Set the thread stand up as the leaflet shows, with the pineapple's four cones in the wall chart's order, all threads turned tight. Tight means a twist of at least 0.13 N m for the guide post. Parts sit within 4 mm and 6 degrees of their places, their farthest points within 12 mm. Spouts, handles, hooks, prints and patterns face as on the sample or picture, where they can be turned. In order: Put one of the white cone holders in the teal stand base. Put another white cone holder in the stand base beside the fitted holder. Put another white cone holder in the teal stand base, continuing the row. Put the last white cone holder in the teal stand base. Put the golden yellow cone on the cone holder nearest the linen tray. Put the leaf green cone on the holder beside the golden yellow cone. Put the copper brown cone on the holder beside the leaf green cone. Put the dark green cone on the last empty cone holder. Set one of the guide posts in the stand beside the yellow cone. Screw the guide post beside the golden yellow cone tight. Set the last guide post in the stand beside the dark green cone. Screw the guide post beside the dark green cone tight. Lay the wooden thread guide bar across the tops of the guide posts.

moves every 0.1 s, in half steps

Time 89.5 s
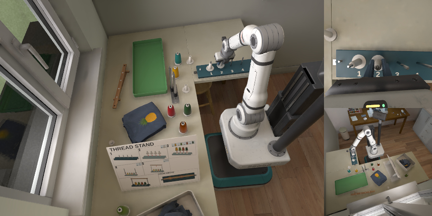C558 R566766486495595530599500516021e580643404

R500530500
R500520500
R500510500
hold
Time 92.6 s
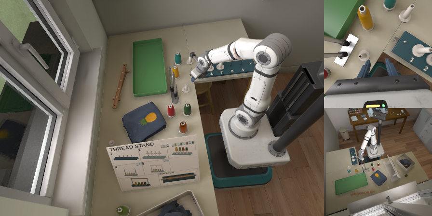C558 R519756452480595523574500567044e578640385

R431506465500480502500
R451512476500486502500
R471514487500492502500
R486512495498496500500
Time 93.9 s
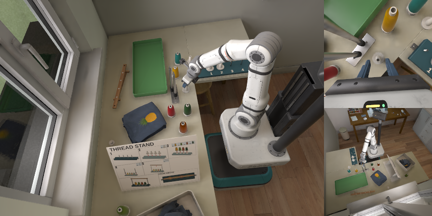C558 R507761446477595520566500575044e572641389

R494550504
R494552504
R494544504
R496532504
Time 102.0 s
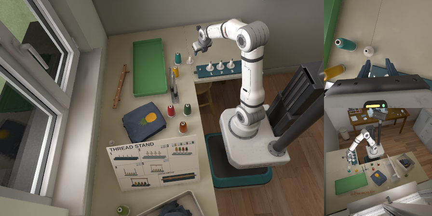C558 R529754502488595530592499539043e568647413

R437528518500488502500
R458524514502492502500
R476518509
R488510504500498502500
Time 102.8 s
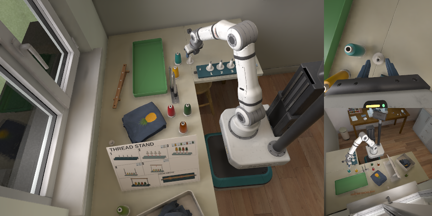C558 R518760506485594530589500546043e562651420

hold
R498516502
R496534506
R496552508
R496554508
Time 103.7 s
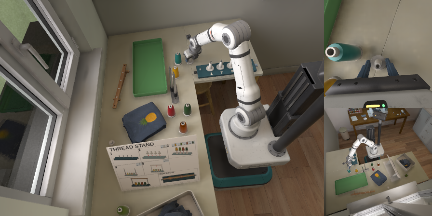C558 R517773508485594530589500545043e559656428

R500506500
hold
hold
hold
R500500500500500500474
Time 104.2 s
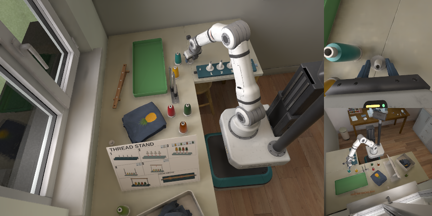C558 R517774508485594530589500545043e558656428

hold
hold
hold
hold
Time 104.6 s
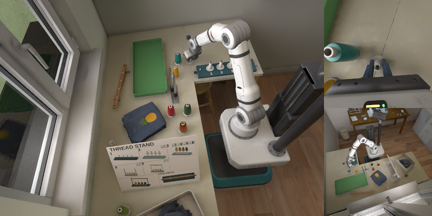C558 R517774508485594530589500545021e558656428

hold
R504492498
R508478494500500500496
R518456487500502500500
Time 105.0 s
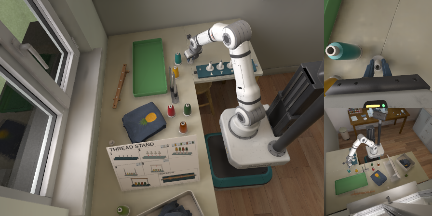C558 R518771507485594530589500545021e559655427

R531432481500508500500
R551420476500514500500
R571422473500518500500
R587434473500522500500
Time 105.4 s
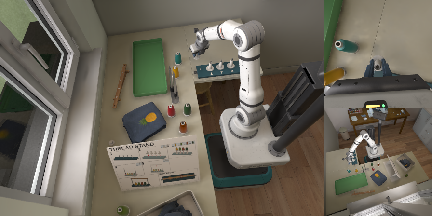C558 R530756502487594531593500536020e567648416

R599448474498524500500
R605462476498524498500
R609474480500524498500
R611480480500526498500
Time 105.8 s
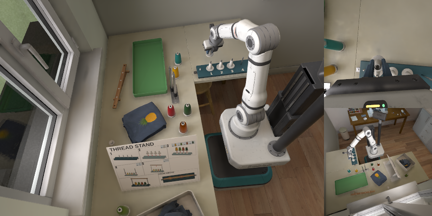C558 R551748498493594533598500520020e576643404

R615484480500526500500
R615488482500526500500
R615490482500526498500
R613492482500526498500
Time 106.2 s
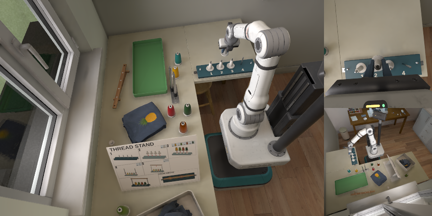C558 R574746494499594534600500502020e581641396

R615496480500524498500
R607500480500520498500
R593508482498518498500
R574512487498514498500
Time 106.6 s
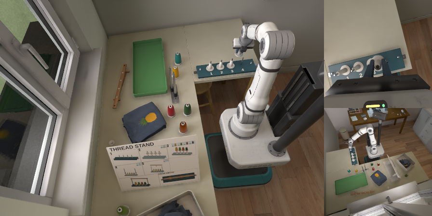C558 R594746490504594533599500488020e584641392

R552516490500508500500
R530514493500504500500
R514512495
R506508500500502498500
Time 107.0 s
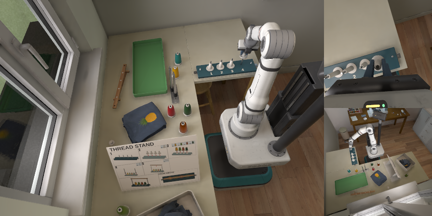C558 R600749489505594533599500485020e586641393

R502506500
hold
R500500500
hold
hold
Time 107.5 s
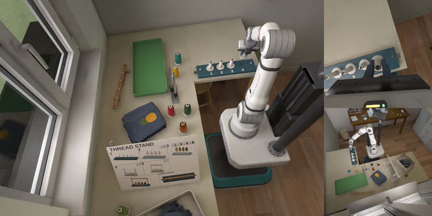C558 R600749489505594533599500485020e586641393

R500510500502500500500
R500520498
R500534498
R500542500
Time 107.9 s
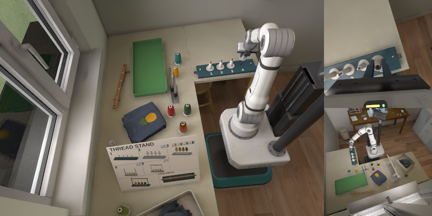C558 R600754488505594534599500485021e586641395

R500554500
R500560500
R500554500
R500544500
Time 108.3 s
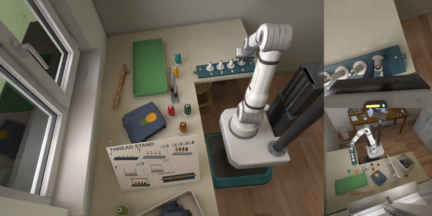C558 R600765488505594534599500485021e587643404

R500532500
R500522500
R500510500
hold
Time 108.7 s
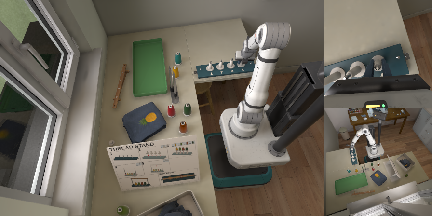C558 R600769488505594534599500485020e588644407

hold
R500502500500500500540
R500502500500500500540
R500500500500500500540
R500498500500500500534
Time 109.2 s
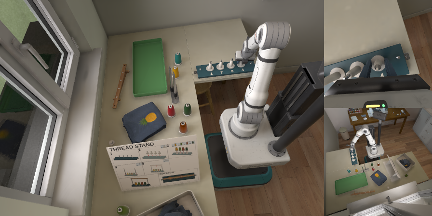C558 R600769488505594534599500485041e588644408

hold
hold
hold
hold
R500498500
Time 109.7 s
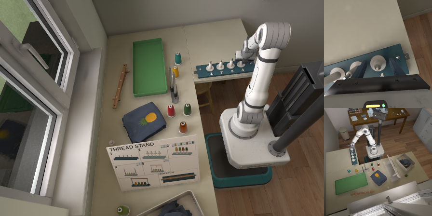C558 R600769488505594534599500485066e588644408

R498480500
R496458498
R488428496500496500500
R474412495500492500500
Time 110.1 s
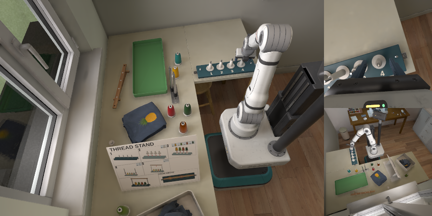C558 R599762488505594534599500486066e587642401

R446414494500488500500
R420432491498486500500
R397460488498484500500
R387480486500482502500
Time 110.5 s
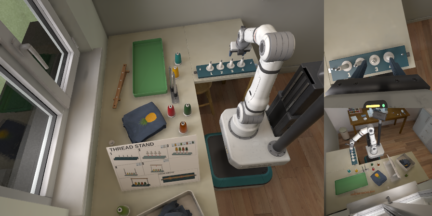C558 R585747486502594534600499495066e583640389

R383498486500480502500
R381508486498480502500
R381512486498480500500
R381512486500480502500
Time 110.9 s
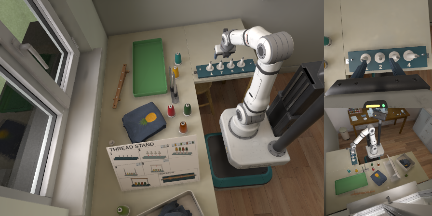C558 R561748483498594533600499508066e581640389

R381508486500478502500
R381506486498478502500
R379502489498478502500
R379500487500480502500
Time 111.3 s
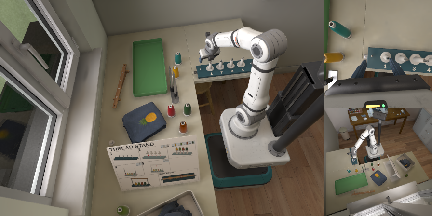C558 R538749481493594532597500523066e577641393

R381494486500480502500
R381490486500480502500
R381488486498480502500
R383490486498482500500
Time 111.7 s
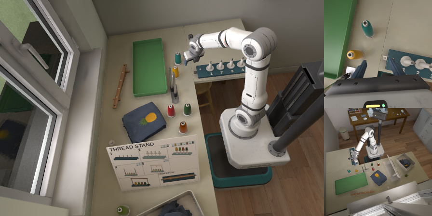C558 R514747478488594531593500536066e570642397

R393496488500484500500
R410504489500488502500
R436510492500490502500
R458514496
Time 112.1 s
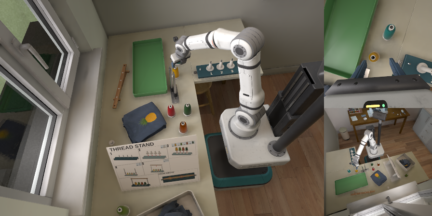C558 R495747475486595529590500544066e561645401

R478514497500496500500
R488512498
hold
R498504500
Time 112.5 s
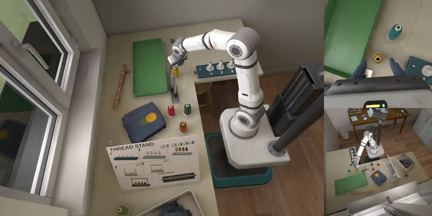C558 R492750475485595529589500546066e559646403

hold
hold
hold
R498516502
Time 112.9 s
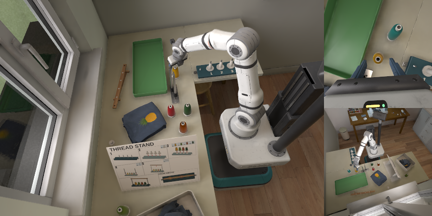C558 R492750475485595529589500546066e559646403

R496536506
R496558508
R496564510
R496554508
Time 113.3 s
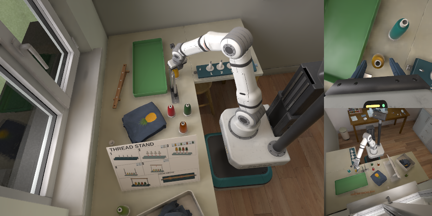C558 R491761477485595529589500546066e554648408

R496538506
R498522502
R500512502
R500506502
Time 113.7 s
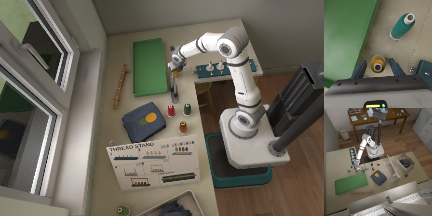C558 R491766477485595529589500546066e551650410

R500504502
R500502500
hold
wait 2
R500500500500500502473
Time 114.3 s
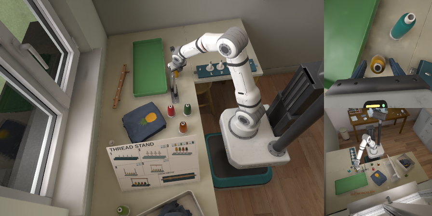C558 R491766477485595529589500546066e551650411

hold
R500498500500500500500
hold
hold
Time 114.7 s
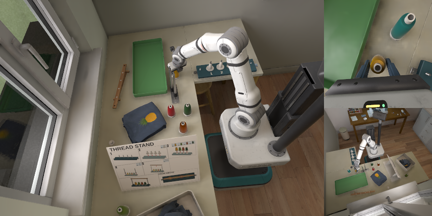C558 R491766477485595529589500546043e551650411

hold
R500492500
R502478500
R510458502
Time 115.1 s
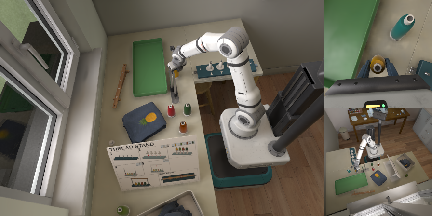C558 R491764477485595529589500546042e552650410

R526444503500498500500
R550438506498494498500
R576444509498492498500
R595450512498490498500
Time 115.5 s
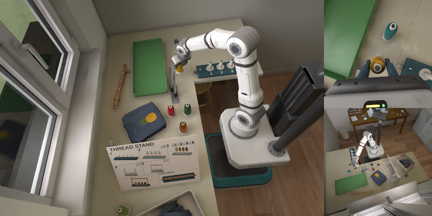C558 R500753479484595528587500549042e561645404

R603456514498490498500
R605462514498488498500
R605466514500488500500
R607468514502488500500
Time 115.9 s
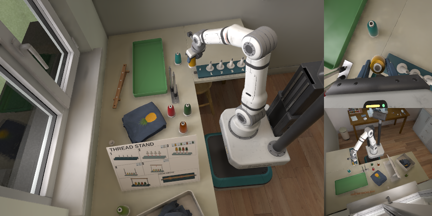C558 R521745482482595525583501556042e573642397

R607470514502490500500
R601476514502492500500
R589484513502492500500
R570496509
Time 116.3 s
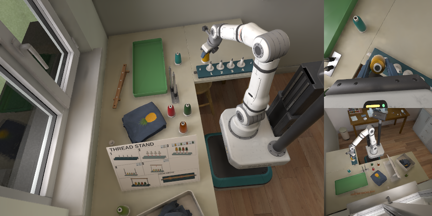C558 R541740484479595525579501561042e579641391

R548504508500496498500
R528510505
R512510502
R504508500
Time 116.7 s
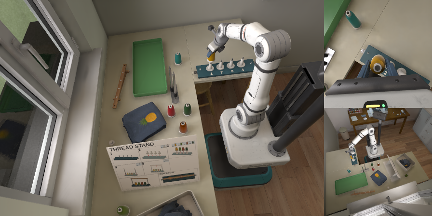C558 R548741485480595525578500563042e580641391

R502506500
hold
hold
hold
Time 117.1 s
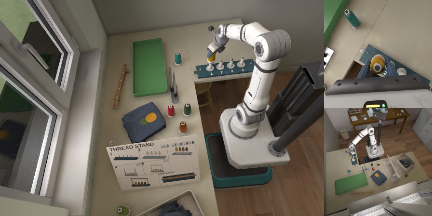C558 R548742485480595525578500563042e580641392

R498514500
R500532500500500502500
R500552500
R500560500
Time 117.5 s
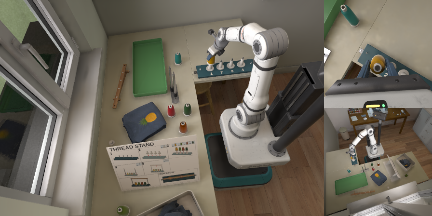C558 R548749485479595525578501562042e580641395

R500562500
R500556500
R500540500
R500526500
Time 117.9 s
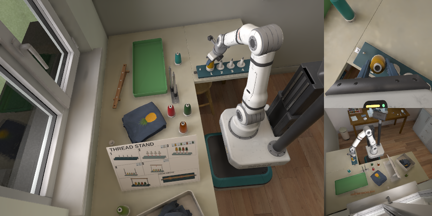C558 R548759485479595525578501563042e578642402

hold
hold
R500502500
hold
hold
R500500500
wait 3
R500500500500500500523
hold
hold
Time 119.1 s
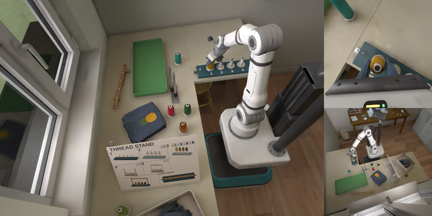C558 R548760485479594525578501562046e578643403

hold
hold
hold
R500492498
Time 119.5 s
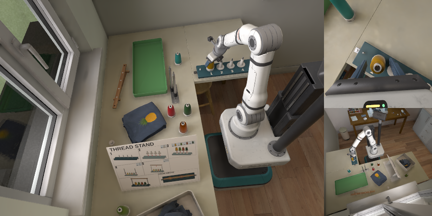C558 R548760485479594525578501562065e578643403

R500476494
R499450486
R501422476500496500500
R501400468500492500500
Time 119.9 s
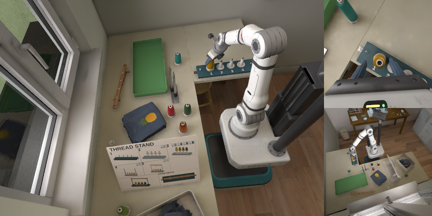C558 R548751483479594525578501563065e580641394

R499390464500486502500
R493392460500482502500
R482396453500480500500
R472404441500480500500
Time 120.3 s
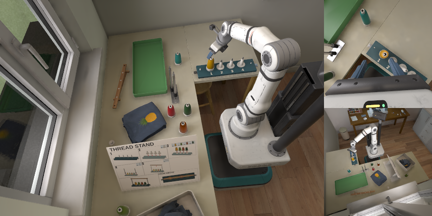C558 R547729474475594523570501572065e584640377

R459416431500478500500
R449432424500478502500
R437448418500478502500
R429464413500476502500
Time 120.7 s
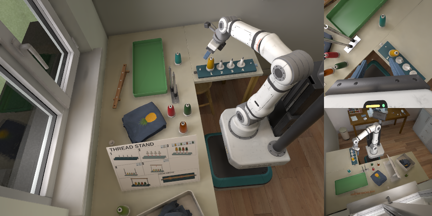C558 R537714460472594519558501581065e590641364

R423480411500476502500
R421490411498474502500
R419496411498474502500
R419498409500474502500
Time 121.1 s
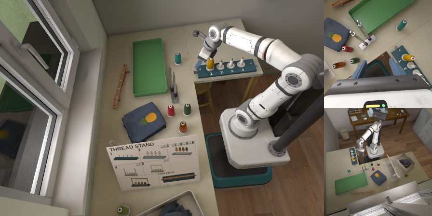C558 R522711441468594514543501590065e598643361

R420498407500474502500
R424496405498474502500
R426496403498472502500
R428498401498472502500
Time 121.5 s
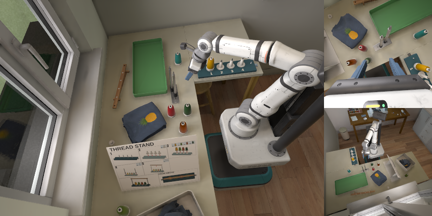C558 R507710422466594509526501596065e604643365

R430498399500472502500
R432498398498472502500
R434498396498472502500
R436498396498472502500
